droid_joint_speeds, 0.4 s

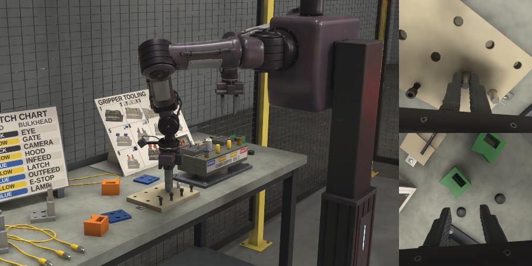R joints 105 42 -121 82 -70 14 -6, 551 -291 161, 0 0 -100, -70 -71 0, 38. L joints 89 54 -124 108 -56 -11 -9, 396 261 26, 0 0 -100, 51 -86 0, 11. Torso joints 846. Base. Camera -737 1559 657, 59 -76 -25, -79 -62 1

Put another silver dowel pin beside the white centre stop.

[-0.02, -0.01, -0.01, -0.02, 0.02, 0.00, -0.01, 0.65, 0.34, -0.05, 0.15, 0.28, -0.37, 0.19, 0.13, 1.00, 0.010, 0.000, 0.000, 0.000]
